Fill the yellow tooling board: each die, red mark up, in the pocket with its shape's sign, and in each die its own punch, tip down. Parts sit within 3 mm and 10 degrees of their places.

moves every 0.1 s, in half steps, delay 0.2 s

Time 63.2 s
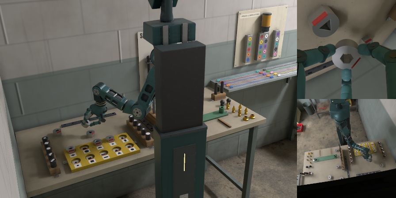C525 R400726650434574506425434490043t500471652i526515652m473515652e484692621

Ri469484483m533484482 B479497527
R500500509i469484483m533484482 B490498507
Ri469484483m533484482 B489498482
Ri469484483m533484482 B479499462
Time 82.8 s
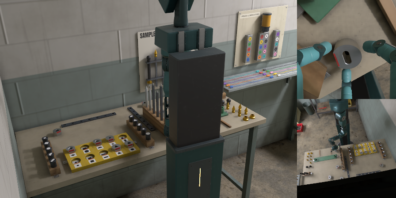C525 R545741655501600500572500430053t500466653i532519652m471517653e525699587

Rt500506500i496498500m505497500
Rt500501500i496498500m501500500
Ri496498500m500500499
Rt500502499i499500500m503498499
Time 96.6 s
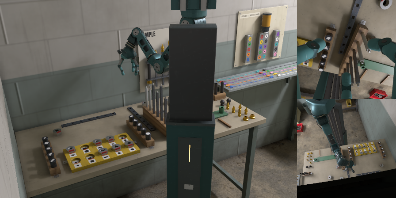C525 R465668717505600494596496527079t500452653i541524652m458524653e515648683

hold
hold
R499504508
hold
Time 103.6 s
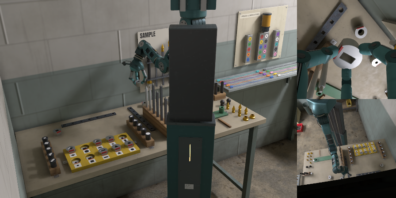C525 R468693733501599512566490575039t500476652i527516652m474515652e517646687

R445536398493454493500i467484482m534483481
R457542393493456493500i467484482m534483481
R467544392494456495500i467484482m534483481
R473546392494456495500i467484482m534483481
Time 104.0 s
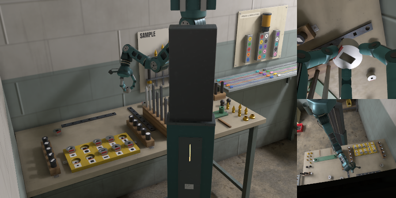C525 R456699714504599510538490592039t500476652i527516652m474515652e508646679

R479546389494458495500i467485482m534483481
R483546387494458497500i467485482m534483481
R489544387494458497500i467485482m534483481
R495544386492456497500i467485482m534483481
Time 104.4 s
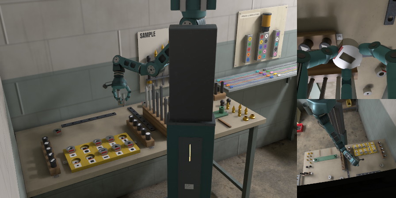C525 R450711687505600506501493600039t500476652i527516652m474515652e504648668

R499544388492456501500i466485482m534483481
R505548391494458502500i466485482m534483481
R512554399494462502500i466485482m534483481
R515554410494468504500i466485482m534484481
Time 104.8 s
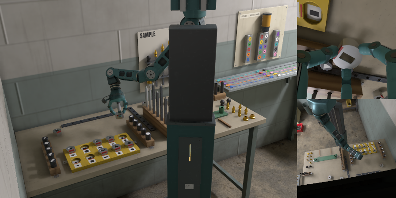C525 R449722662505600504468498595039t500476652i527516652m474515652e503651657

R515550435495476506500i466485482m534484481
R511540461495486506500i466485482m534484481
R507522483496494502500i466485482m534484481
Ri466485482m534484481
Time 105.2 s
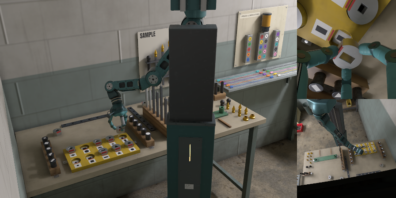C525 R452732648501600501451500587039t500476652i527516652m474515652e504653650

Ri466486482m535484481
Ri466486482m535484481
Ri466486482m535484481
R506500500502500502500i466486481m535484480
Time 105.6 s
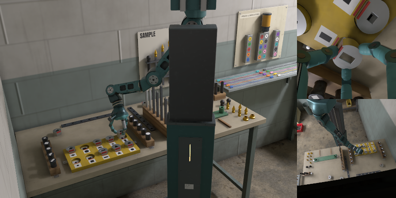C525 R452734647501600500450501587039t500476652i527516652m474515652e504653650

R508506501504500502500t500522489i466486481m535484480
R508510501i466486481m535484480
R502512500i466486481m535484480
R500514500i466486481m535484480
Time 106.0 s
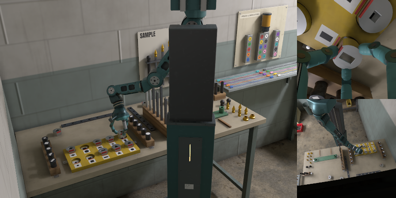C525 R454735647500600502450499587039t500476652i527516652m474515652e505654650

R498514500i466486481m535484480
Ri466486481m535484480
Ri466486481m535484480
Ri466486481m535484480
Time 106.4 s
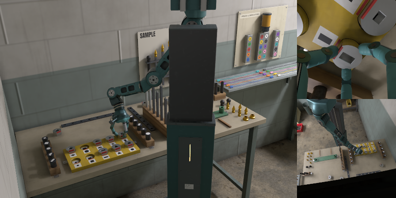C525 R454739647500600502450499587039t500476652i527516652m474515652e504653650

Ri466486481m535484480
R500502500t500516493i475489489m526488488
R500504500t500505499i492497498m508496498
R498504500t500499500i501500500m499500500
R500502500t500499500
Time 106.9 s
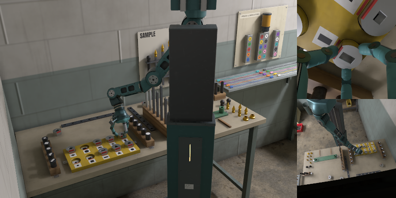C525 R454739647500600502450499587041t500475652i528516652m474515653e503652650

Rt500499499i501501499m499501499
Rt500498500i502501500m499501500
R500496500t500491500i505503500m495503500
R500482500t500484500i510506500m490506500
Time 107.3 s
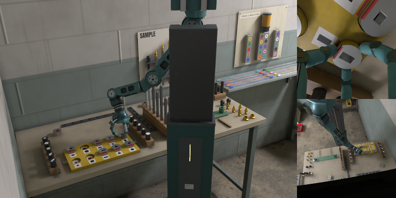C525 R454739647500600502450499587045t500473652i529517652m472516652e503652650

R498466504t500485500i510506500
R494458521502496502500i506504500
R486458543504490506500i501501500
R476460574505484510500
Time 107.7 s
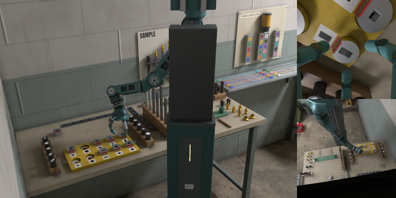C525 R452732650498600503448497585071t500457652i539523652m462522653e506654650

R472462601505480514500
R475466616505478518500
R480468622508476521500
R488470621508476523500
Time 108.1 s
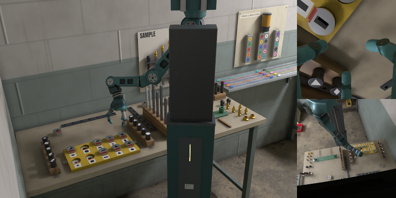C525 R446724672486599505437487576071t500456652i539522652m462522652e504651658

R494468619508476523500
R504464618508474521500
R510460618508472521500
R518458617508472523500
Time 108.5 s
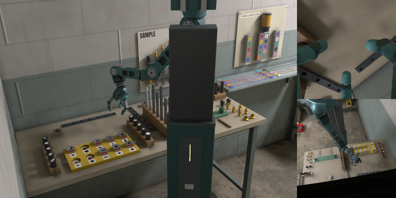C525 R445717695470595506428474564071t500456652i539522652m462522652e505649669

R527456612510472523500
R539450609510470523500
R549448602510470523500
R564450593510470521500
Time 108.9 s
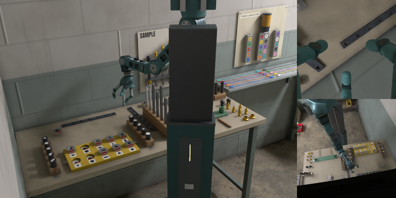C525 R450707720453588503422457545071t500456652i539522652m462522652e511646681

R577456584510470521500
R592466569508472519500
R596478550507474517500
R585488531505480516500
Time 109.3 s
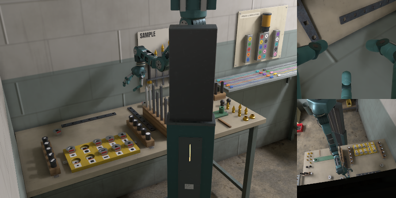C525 R467697739439579496422442525071t500456652i539522652m462522652e522647690

R562494517505486510500
R531500506502494504500
hold
R498500500500500500500
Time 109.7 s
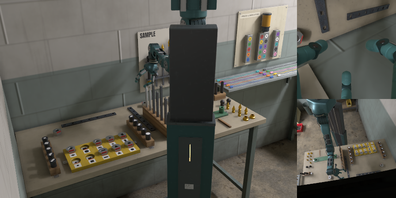C525 R481696743434574491425435514071t500456652i539522652m462522652e531649691

hold
hold
R500500500
R500510500e500510500
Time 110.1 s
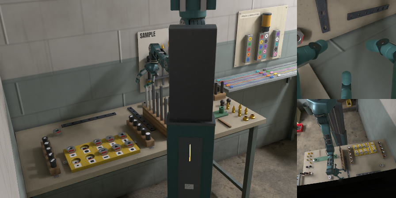C525 R480696744434574491425435514071t500456652i539522652m462522652e531649691

R500524500e500526500
R498538498e500538500
R498550500e500542498
R500552500e500542500
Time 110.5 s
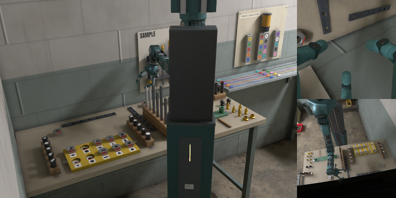C525 R480702743434574491425435514071t500456652i539522652m462522652e531654691

R502544500e500542500
R502540500e500542500
R500540500e500542500
R500540500e500542500
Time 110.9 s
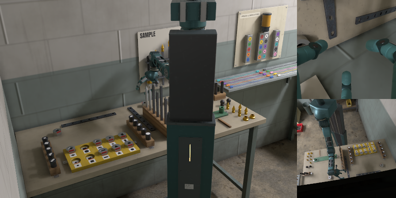C525 R480711743434574491425435514071t500456652i539522652m462522652e531663691

R500540500e500542500
R500534500e500540500
R500520500e498532502
hold
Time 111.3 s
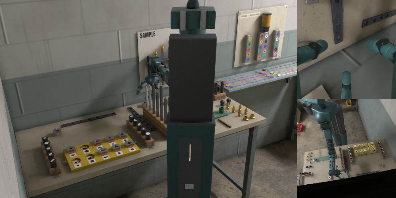C525 R480720743434574491425435514071t500456652i539522652m462522652e531672691

hold
hold
hold
hold
